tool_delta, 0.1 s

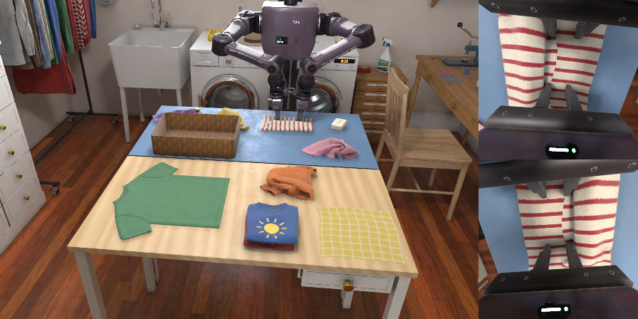R 199 855 1814, 9 100 -1, -10 0 -100, 30. L 302 856 1800, -8 100 0, 10 0 100, 28. Base. Camera 870, 0 51 86, 100 0 0

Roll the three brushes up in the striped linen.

R500503502500500500503 L500497503499501499502 B500500500
